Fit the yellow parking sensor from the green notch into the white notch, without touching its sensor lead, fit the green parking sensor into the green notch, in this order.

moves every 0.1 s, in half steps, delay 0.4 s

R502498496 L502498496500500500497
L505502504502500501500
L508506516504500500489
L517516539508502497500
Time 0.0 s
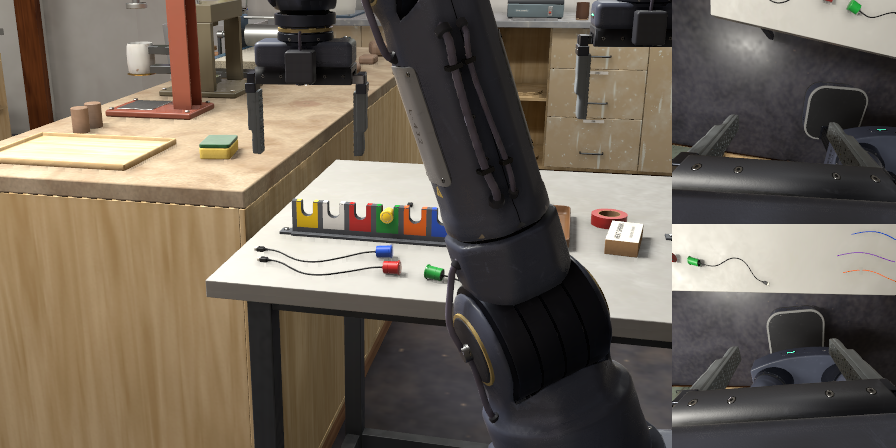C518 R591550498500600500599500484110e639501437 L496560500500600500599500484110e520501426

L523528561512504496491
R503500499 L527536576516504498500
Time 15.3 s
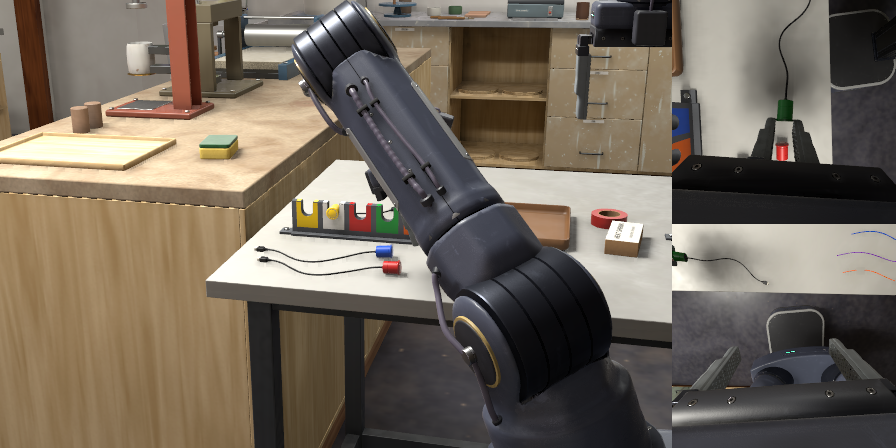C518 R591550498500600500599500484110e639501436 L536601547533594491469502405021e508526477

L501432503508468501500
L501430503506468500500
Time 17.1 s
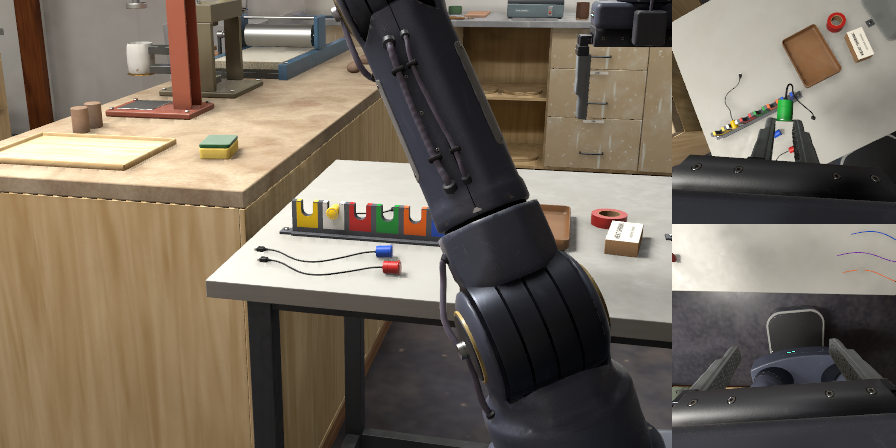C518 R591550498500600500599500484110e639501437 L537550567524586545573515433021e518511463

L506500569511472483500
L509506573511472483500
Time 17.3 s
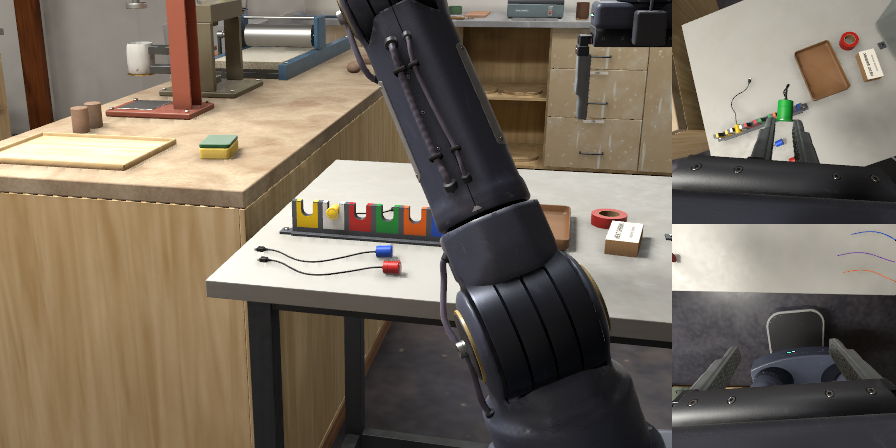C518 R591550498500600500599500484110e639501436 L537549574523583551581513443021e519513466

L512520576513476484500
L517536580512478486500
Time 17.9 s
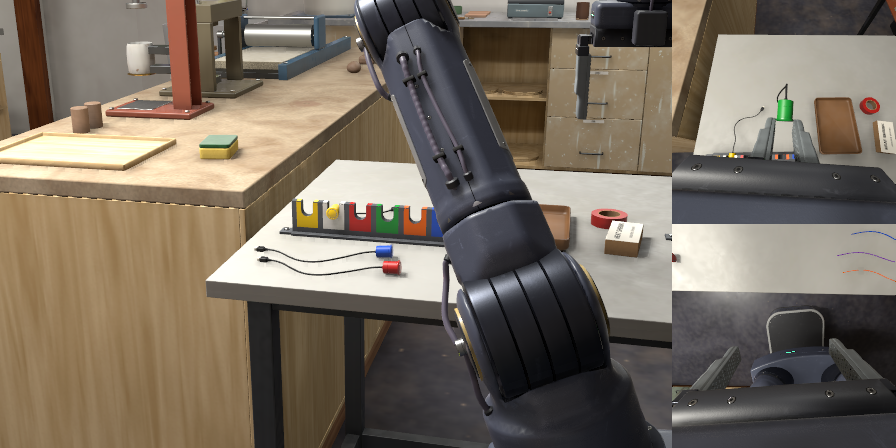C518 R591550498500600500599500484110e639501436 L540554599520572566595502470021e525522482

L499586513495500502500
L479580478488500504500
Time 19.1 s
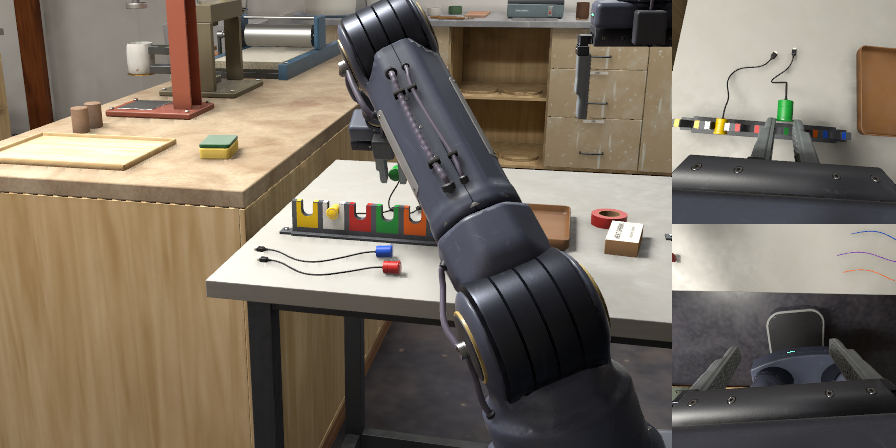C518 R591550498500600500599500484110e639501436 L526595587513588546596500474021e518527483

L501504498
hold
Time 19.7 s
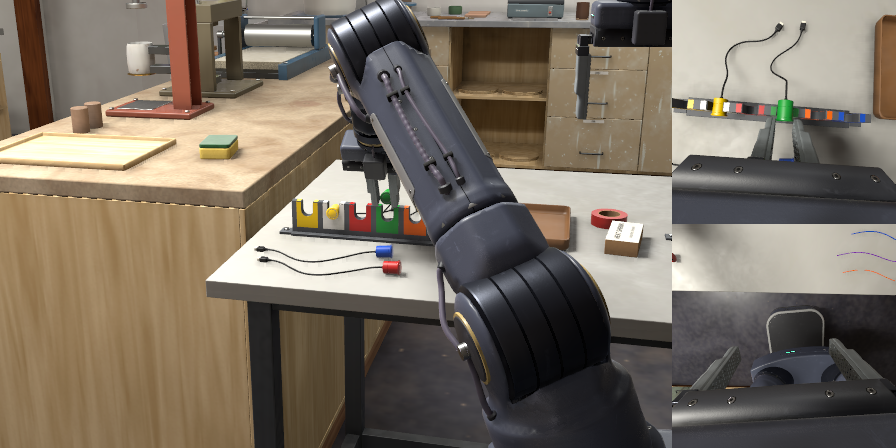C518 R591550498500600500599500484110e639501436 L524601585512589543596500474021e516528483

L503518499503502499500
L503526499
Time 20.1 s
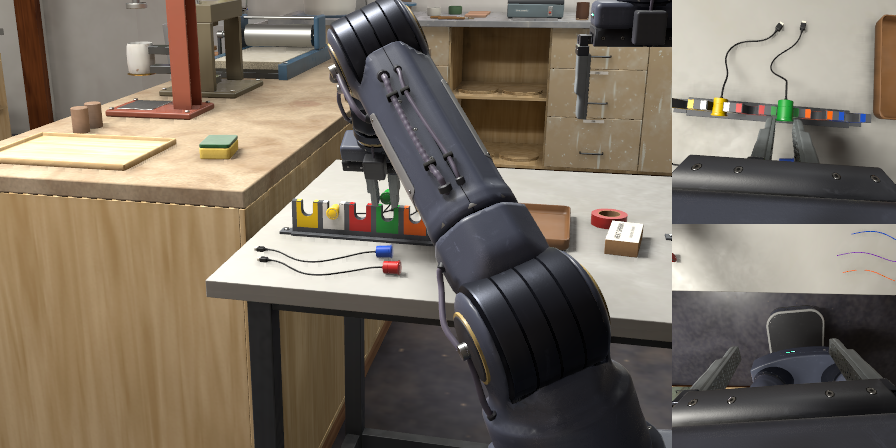C518 R591550498500600500599500484110e639501436 L524602585512589544596500473021e516528484

L502514496
L502508496
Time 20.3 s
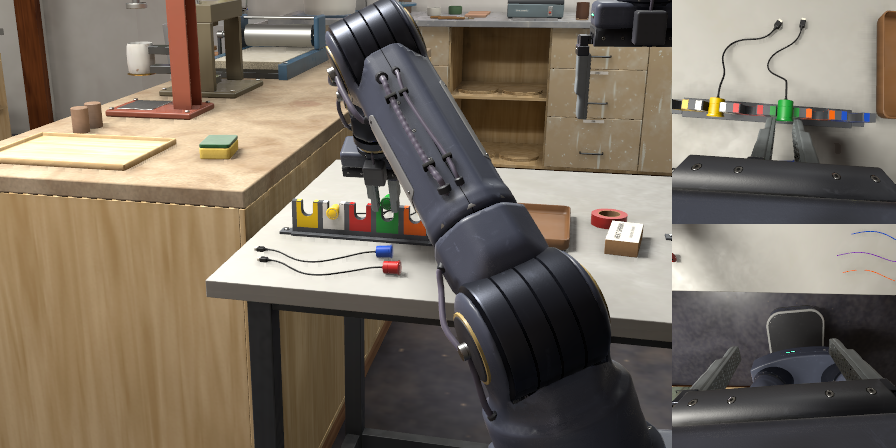C518 R591550498500600500599500484110e639501436 L525605585513589544596499473021e516529484

L501504498
hold
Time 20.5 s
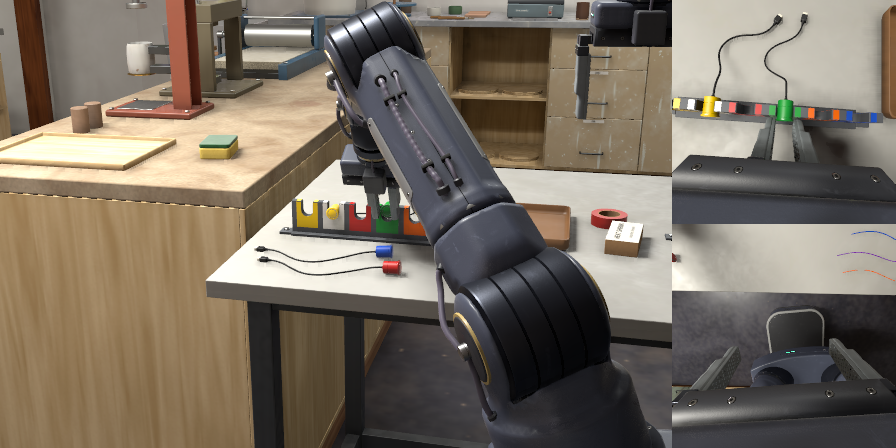C518 R591550498500600500599500484110e639501436 L524608585513589544596499473021e515530485

hold
hold
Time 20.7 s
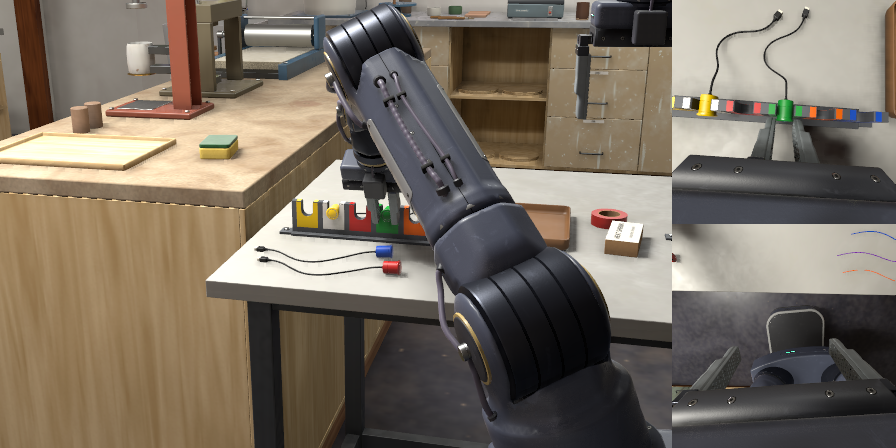C518 R591550498500600500599500484110e639501436 L524609585513589544596499473021e515530485

hold
L503498499500500500517
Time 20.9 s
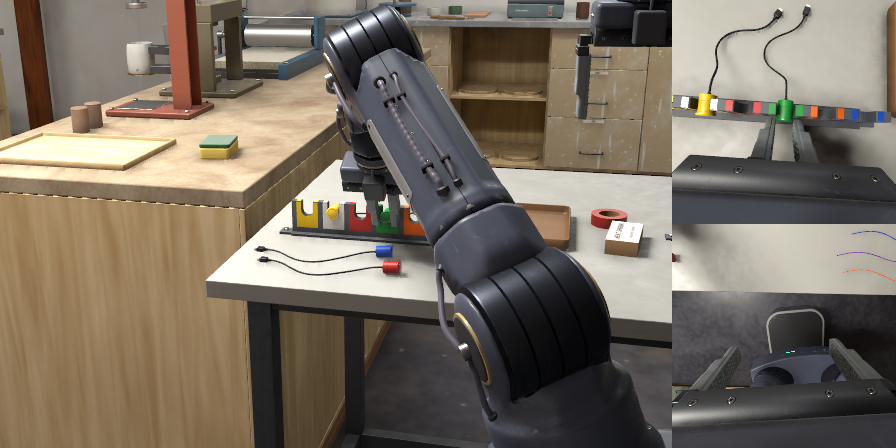C518 R591550498500600500599500484110e639501436 L524610585513589544596499473021e515530485

hold
hold
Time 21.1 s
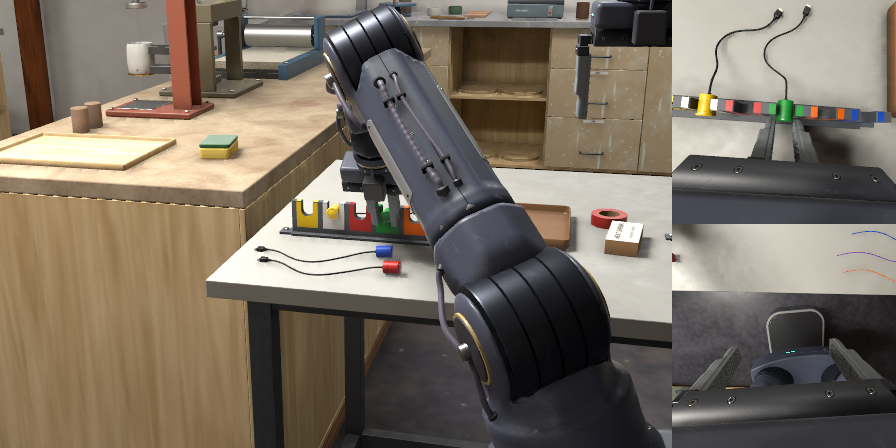C518 R591550498500600500599500484110e639501436 L524610585513589544596499473021e515530485

hold
hold
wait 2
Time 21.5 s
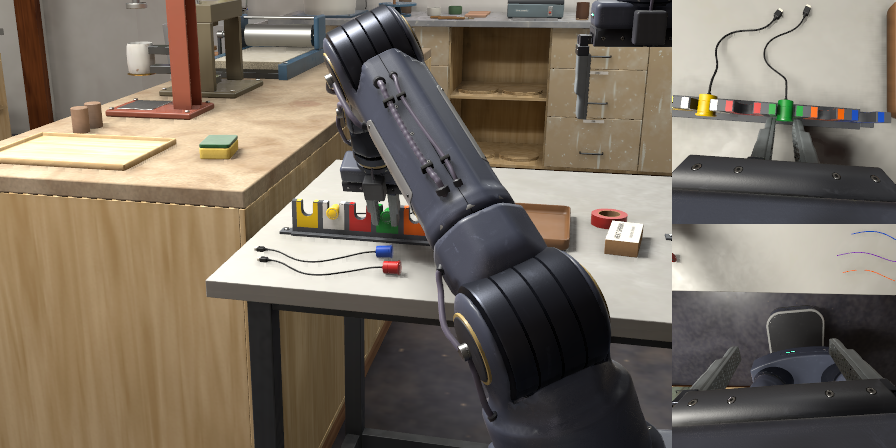C518 R591550498500600500599500484110e639501436 L524610585513589544596499473021e515530485

hold
L499488491
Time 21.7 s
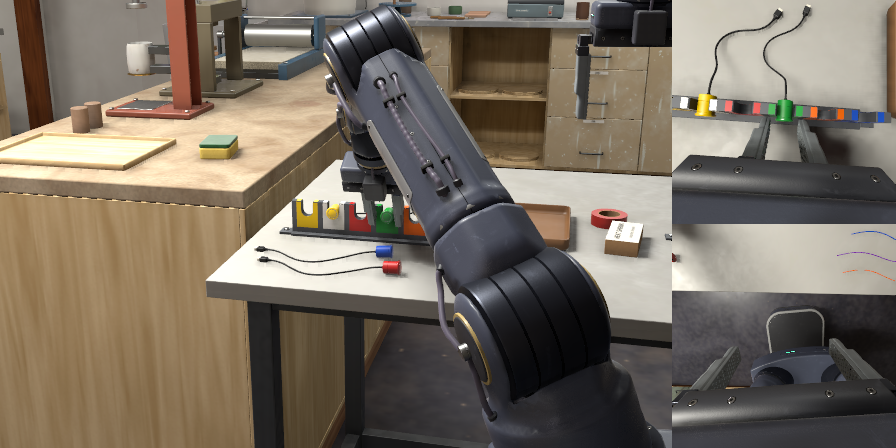C518 R591550498500600500599500484110e639501436 L525610585513589544596499473038e515530485

L499476487
L496458479
L494444472
L493432465
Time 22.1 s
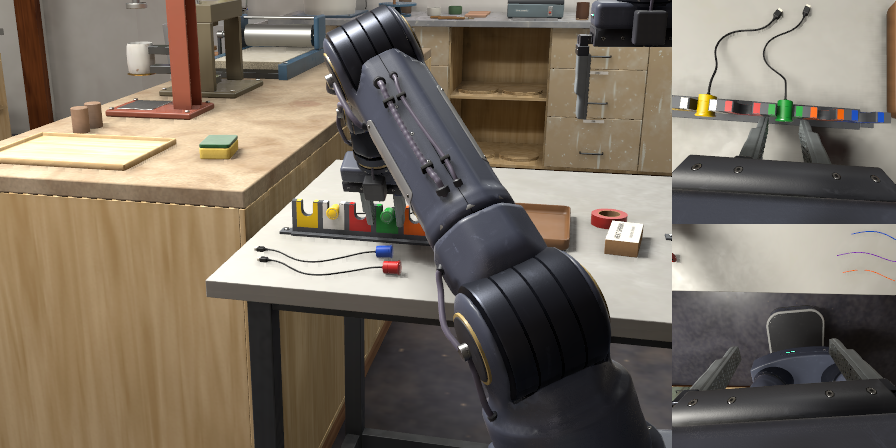C518 R591550498500600500599500484110e639501436 L525609585513589544596499473038e515530485

L492424462
L493430465
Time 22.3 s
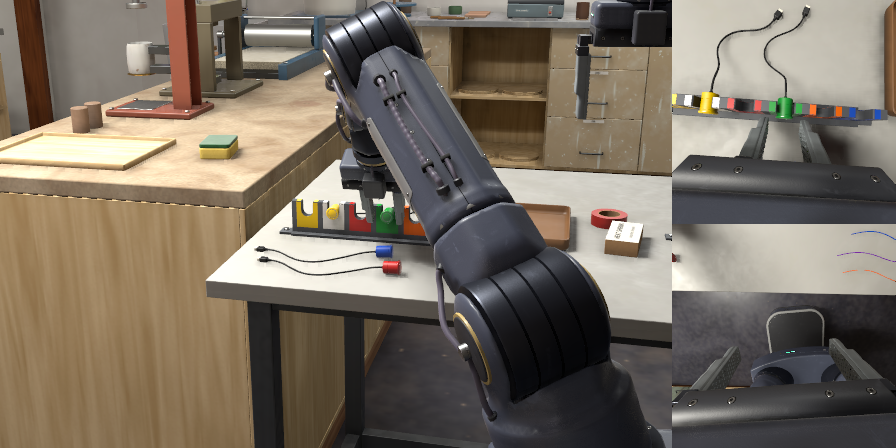C518 R591550498500600500599500484110e639501436 L524606583513589544596499473038e515527482

L493444469
L496460477
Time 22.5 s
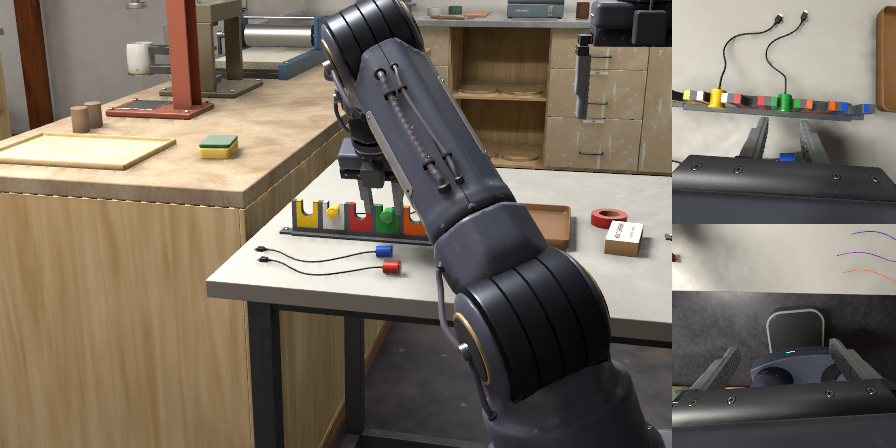C518 R591550498500600500599500484110e639501436 L523600580513589544596499473038e515523478

L496470483
L499484491
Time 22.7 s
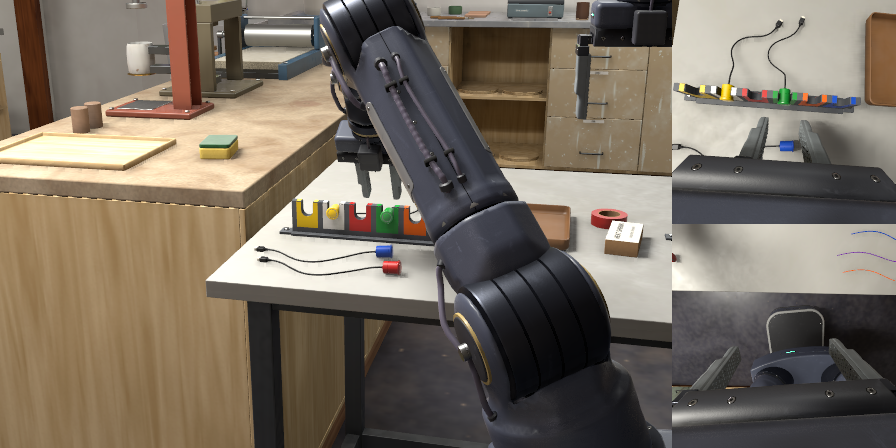C518 R591550498500600500599500484110e639501436 L522592576513589544596499473038e515519473

hold
hold
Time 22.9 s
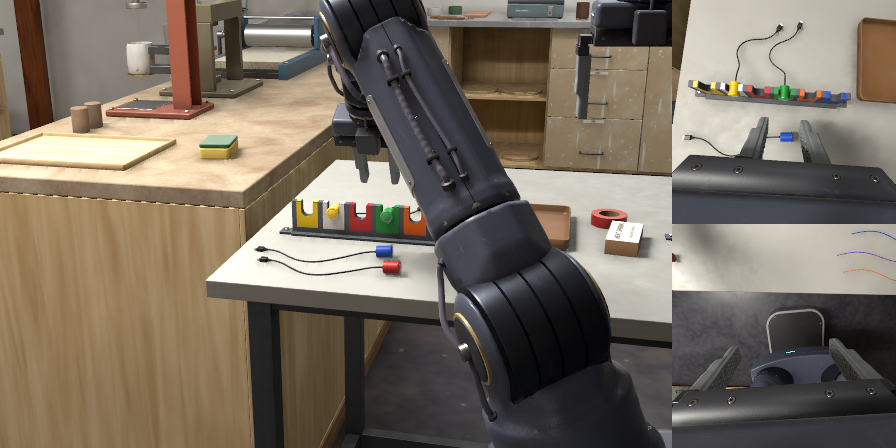C518 R591550498500600500599500484110e639501436 L521587573513589544596499473038e514517470

hold
hold
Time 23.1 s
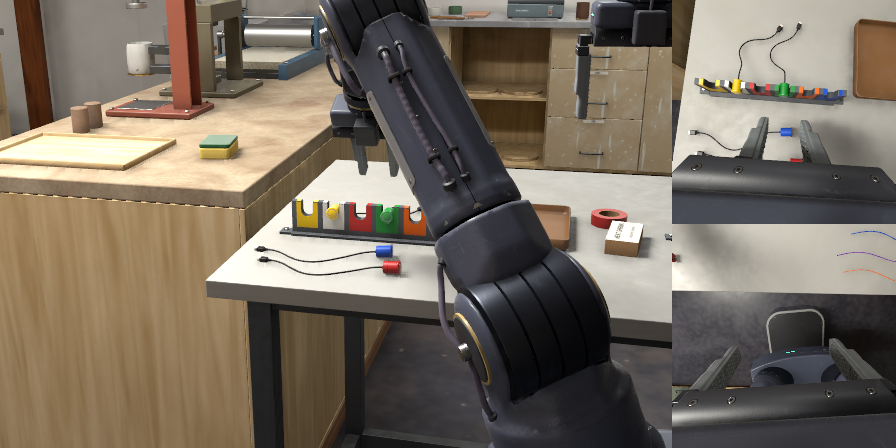C518 R591550498500600500599500484110e639501436 L521584572513589544596499473038e514516469

hold
hold
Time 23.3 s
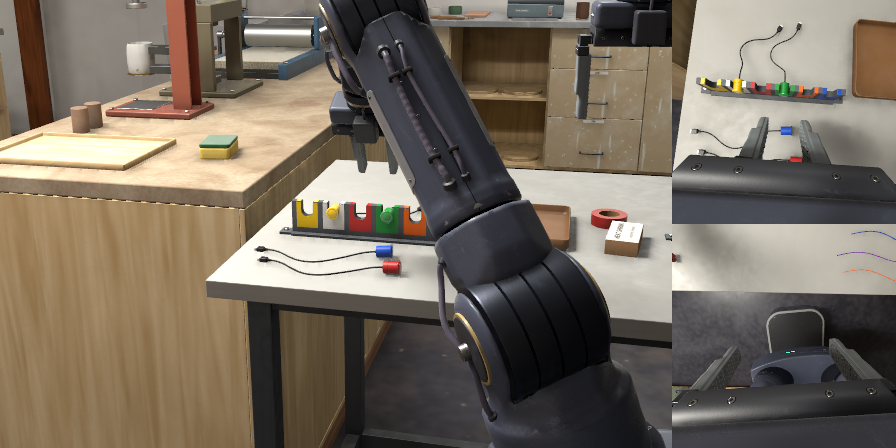C518 R591550498500600500599500484110e639501436 L521584572513589544596499473038e514517469

hold
hold
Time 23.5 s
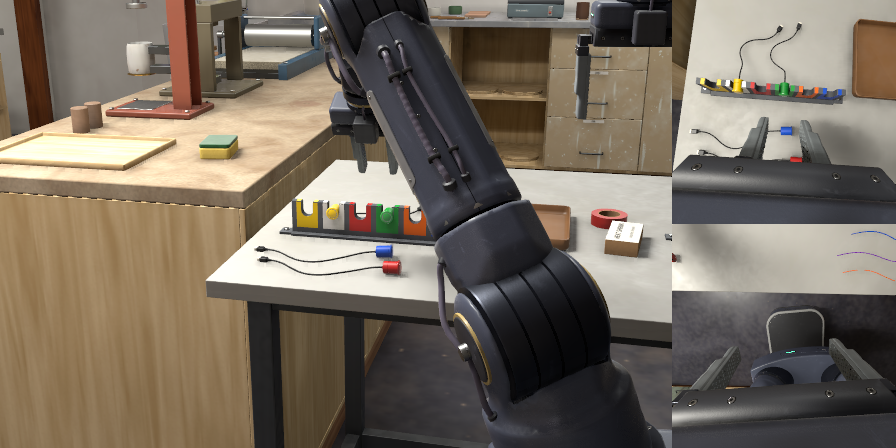C518 R591550498500600500599500484110e639501436 L521584572513589544596499473038e514517469

hold
hold
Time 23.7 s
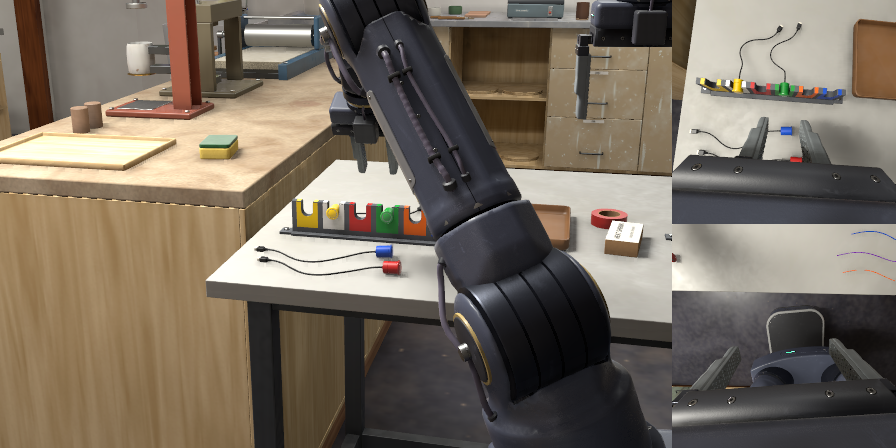C518 R591550498500600500599500484110e639501436 L521584572513589544596499473038e514517469

hold
hold
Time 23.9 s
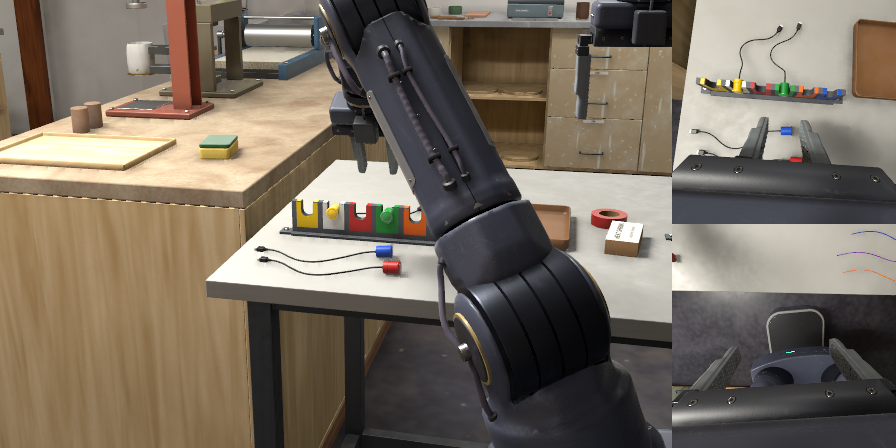C518 R591550498500600500599500484110e639501436 L521584572513589544596499473038e514517469

done
